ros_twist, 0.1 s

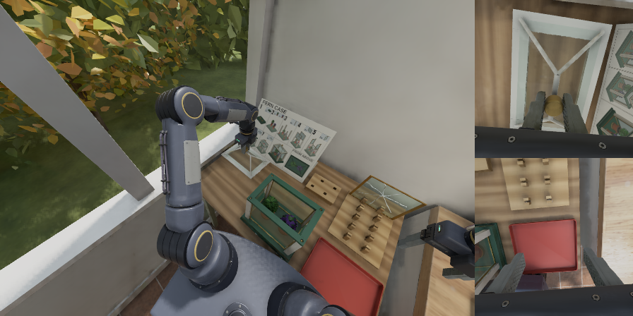R 311 -340 284, 0 0 -100, -25 -97 0, 80. L 542 264 139, 0 0 -100, 97 -24 0, 23. Base. Camera 40 37 739, 56 31 -77, 48 -88 0

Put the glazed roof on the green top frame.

right_twist: {linear: {x: 0.000, y: 0.000, z: 0.000}, angular: {x: 0.00, y: 0.00, z: 0.00}}
right_gripper: {position: 0.080}
left_twist: {linear: {x: -0.057, y: -0.066, z: 0.219}, angular: {x: 0.00, y: 0.00, z: 0.00}}
left_gripper: {position: 0.000}
cmd_vel: {linear: {x: 0.000, y: 0.000}, angular: {z: 0.00}}
